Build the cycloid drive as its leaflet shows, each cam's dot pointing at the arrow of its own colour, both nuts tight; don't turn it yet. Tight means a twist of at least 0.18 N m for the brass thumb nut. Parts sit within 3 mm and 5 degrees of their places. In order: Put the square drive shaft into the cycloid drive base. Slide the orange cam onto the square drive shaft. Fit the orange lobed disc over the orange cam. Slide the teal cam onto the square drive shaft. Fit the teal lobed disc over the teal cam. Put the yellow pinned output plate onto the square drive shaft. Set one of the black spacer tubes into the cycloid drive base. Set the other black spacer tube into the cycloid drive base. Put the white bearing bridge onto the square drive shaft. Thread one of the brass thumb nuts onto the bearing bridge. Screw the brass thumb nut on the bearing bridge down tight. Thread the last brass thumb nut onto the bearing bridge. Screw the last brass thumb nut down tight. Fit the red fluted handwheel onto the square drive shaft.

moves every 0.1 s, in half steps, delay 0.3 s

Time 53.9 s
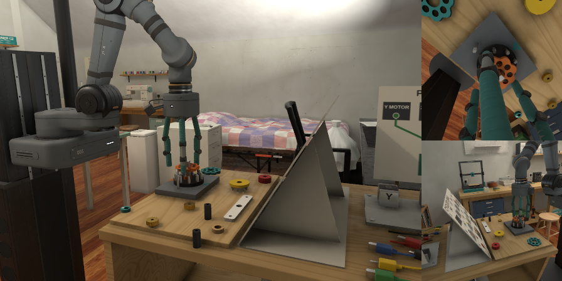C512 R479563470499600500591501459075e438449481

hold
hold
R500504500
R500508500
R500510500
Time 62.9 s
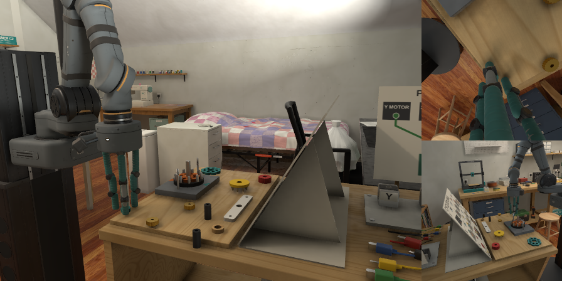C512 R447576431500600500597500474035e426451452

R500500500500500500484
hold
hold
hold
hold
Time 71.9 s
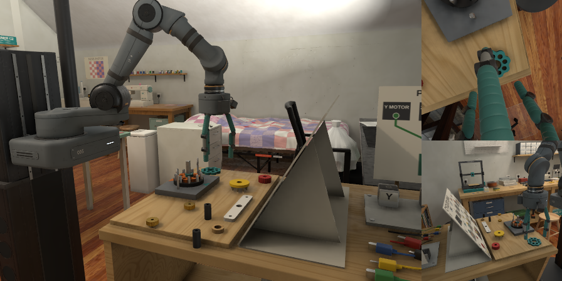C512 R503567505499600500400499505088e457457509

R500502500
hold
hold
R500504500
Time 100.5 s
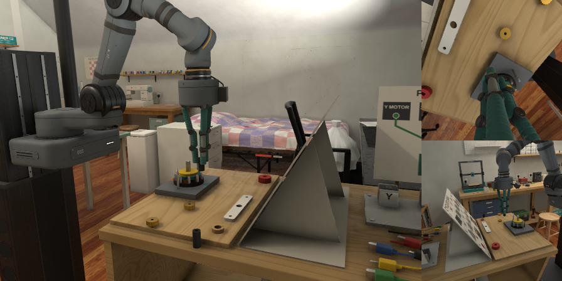C512 R492552455501600499436500423014e445451479

R490502578502484500500
R494502562500488500500
R495502540500492500500
R496500524
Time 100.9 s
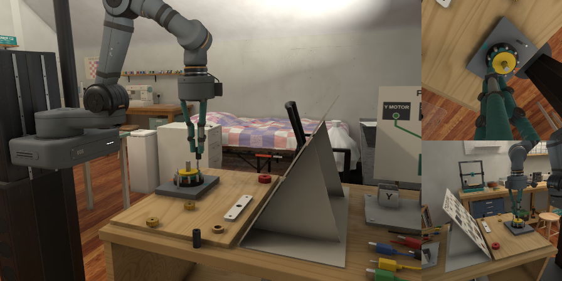C512 R490551475500600500447500415014e440449491

R499500512502498500500
hold
hold
R500502498
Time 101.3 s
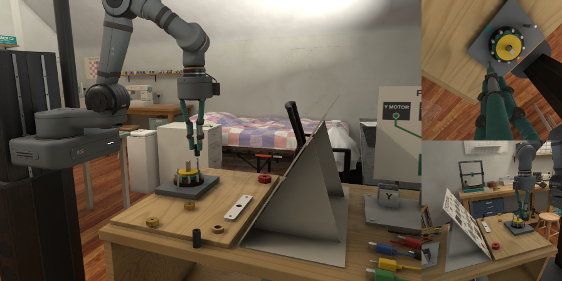C512 R489552482501600500451500413014e439449495

R500506498
R500508500
R500508500
R500508500
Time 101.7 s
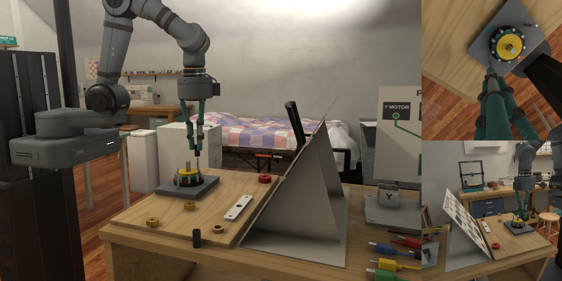C512 R489552481500600500451500413014e440449494

R500506500
hold
hold
R500506500
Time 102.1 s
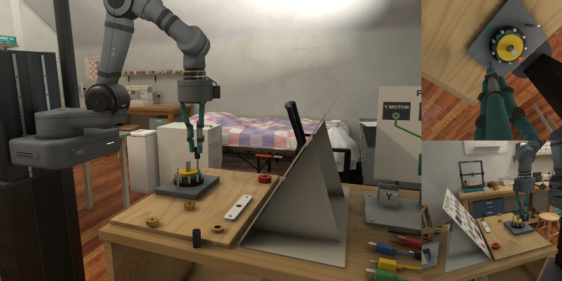C512 R489554481500600500451500413014e440449494

R500512500
R500520500
R500528500
R500532500
R500532500
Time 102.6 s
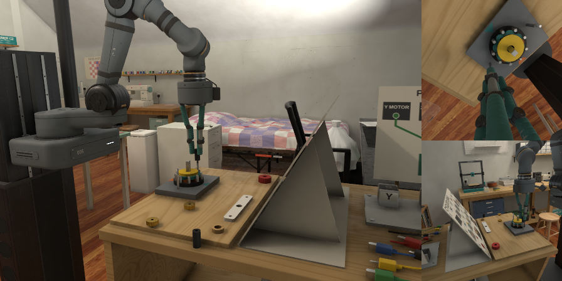C512 R489556481500600500451500413014e442450494

R500532500
R500530500
R500522500
R500514500
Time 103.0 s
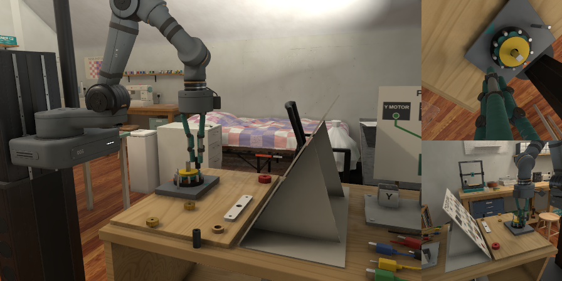C512 R489563481500600500451500413014e446451493

hold
hold
hold
R500500500500500500510
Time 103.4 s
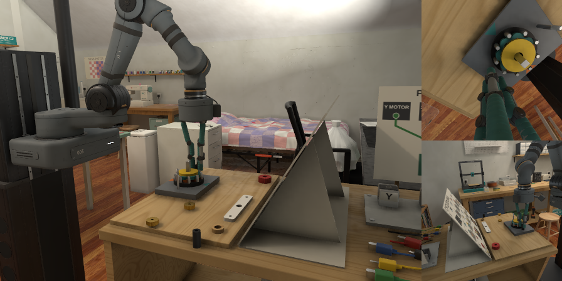C512 R489567481500600500451500413014e448452492

R500500500500500500508
hold
hold
hold
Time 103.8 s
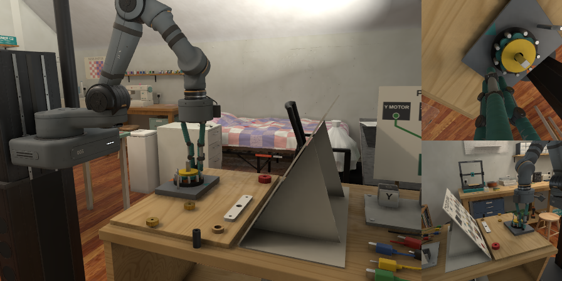C512 R489567481501600500451500413021e448452492

hold
R500492500
R500480500
R500466496
R499454488500502500500
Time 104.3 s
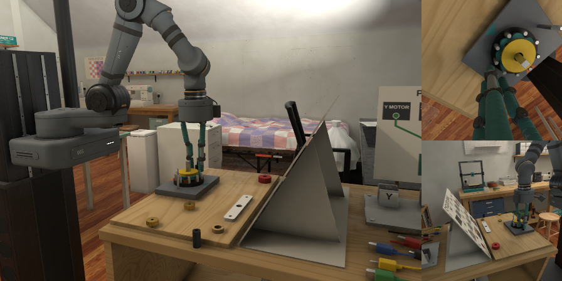C512 R489567481500600500451500413023e448452493

R500448476500504500500
R501448462500506502503
R502456446500508502500
R503468432500510500505
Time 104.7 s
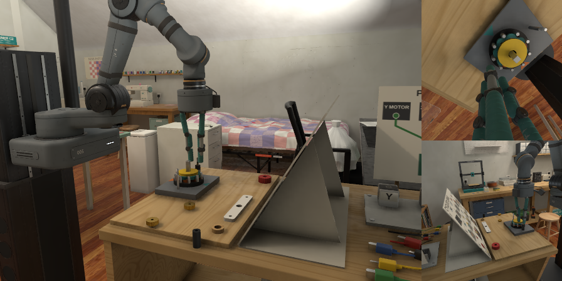C512 R489557479501600500449500414023e442450492

R502486416500512500500
R501500404500514502500
R501512400500514502500
R501520400500514500504
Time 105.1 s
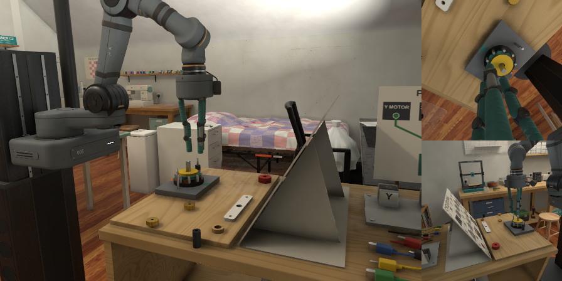C512 R490550464501600500443500418028e441450485

R501522400500516498500
R503520400498516498503
R503522400498514500500
R501522400498514500500
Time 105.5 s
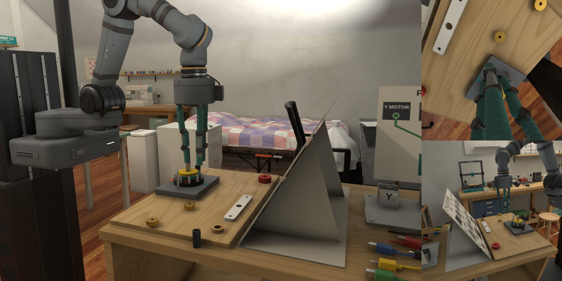C512 R490553442500600501434500425032e446453471

R501522400498516498500
R501520402498516498500
R502518410498512498500
R504518422498510498500
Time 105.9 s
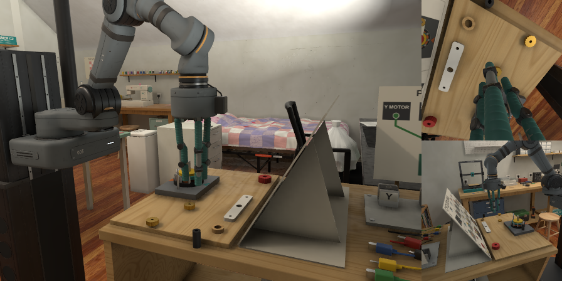C512 R490558420500600500426500433034e450460455

R503514436498510500500
R501510452498508500500
R502508468
R501506480498502498500
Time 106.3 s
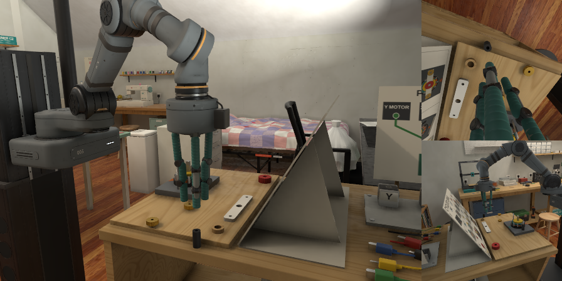C512 R490562402499600501420500440034e452469442

R501502492
hold
hold
hold
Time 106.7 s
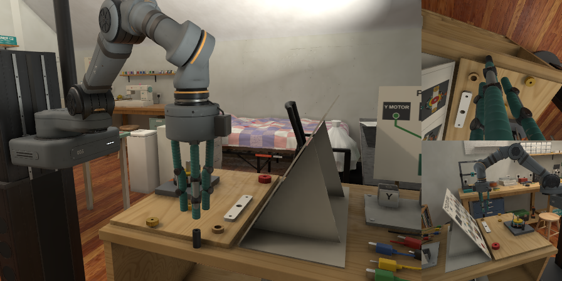C512 R490563397500600500419500442034e453471438

R500502496500506500497
R500502494500510500493
R501506492500516500500
R501508492500520500496
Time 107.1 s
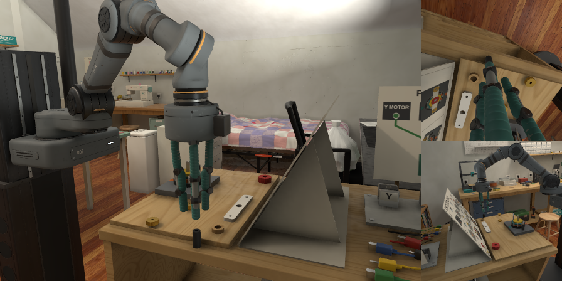C512 R490563397500600500418500443034e453471438

R503508490500522500500
R503508490500524500500
R501508492500518500500
R500506494500512500500
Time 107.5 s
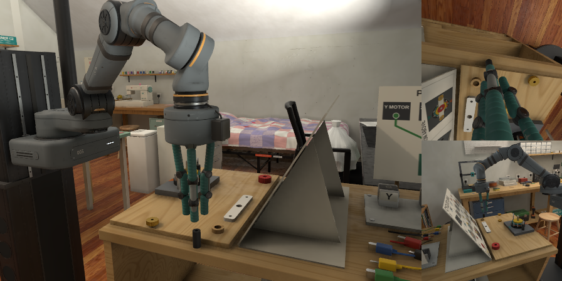C512 R491565395500600500410500456025e453473437

hold
hold
hold
R500504500
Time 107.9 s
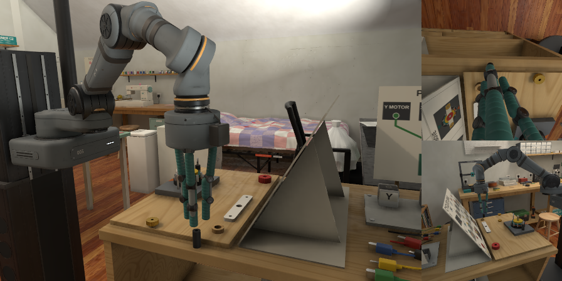C512 R491566394500600500406500465025e454475436

R502512500
R502520500
R500524500
R500524500
R500524500
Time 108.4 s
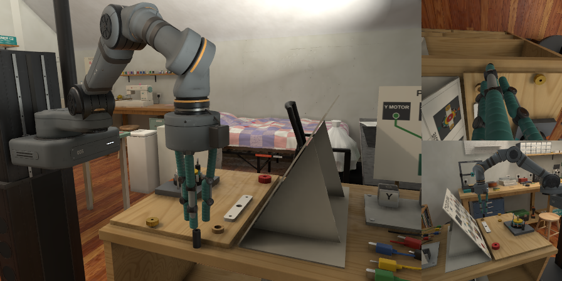C512 R491568394500600500406500465025e454476436

R500520500
R500514498
R500506500
hold
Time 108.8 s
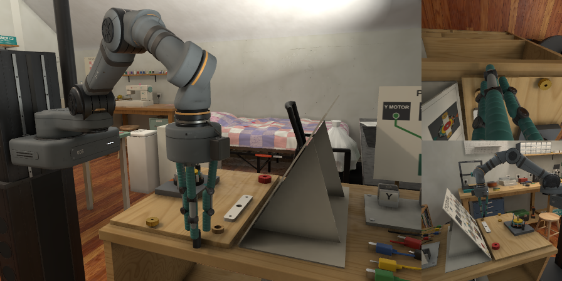C512 R491573394500600500406500465025e455478435

R500500500
hold
R500500500500500500487
hold
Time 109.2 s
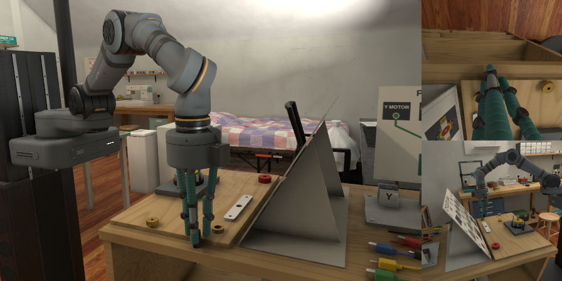C512 R491575394500600500406500465025e456478435

hold
hold
hold
hold
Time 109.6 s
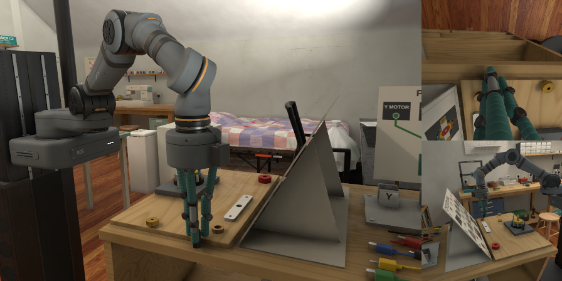C512 R491575394500600500406500465015e456478435

R500490500500500500496
R500478500
R498462504
R495452514
R492444533500502500500
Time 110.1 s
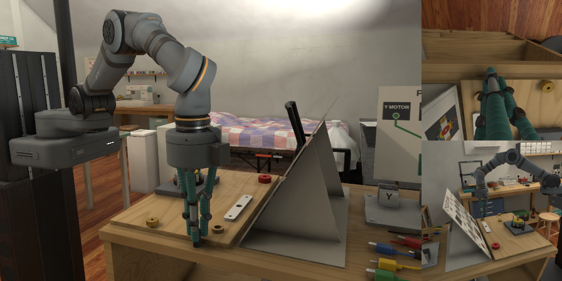C512 R491573394500600500406500465014e455477435

R488440551500504502500
R485442573500506502500
R480450589502508502500
R477464599502508502500
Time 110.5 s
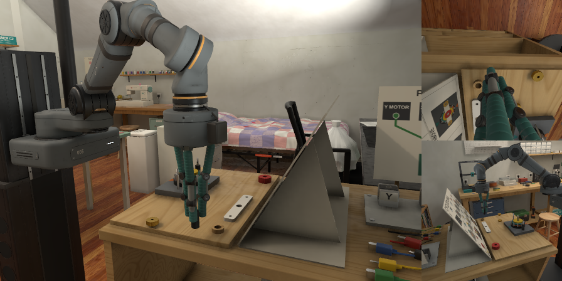C512 R490562398501600499406501466014e451468442

R475478600502510502500
R475490602502510502500
R475498600502508502500
R477500601502508502500
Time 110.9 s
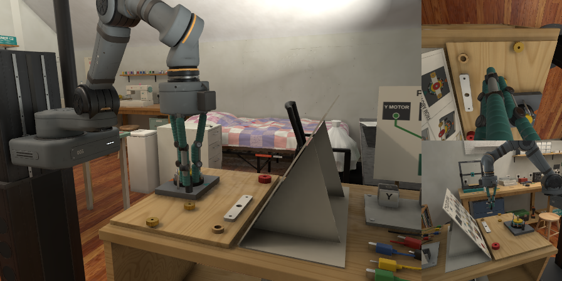C512 R485552418501600499404501471014e445456460

R479500597502508502500
R480500585502506502500
R483502569502506502500
R489502545
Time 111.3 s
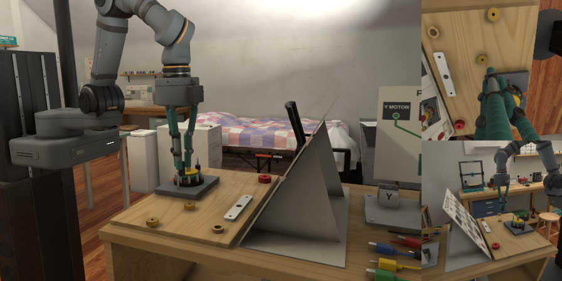C512 R480551440501600499402501478014e439450477

R494500526502502502500
R497500512
hold
hold
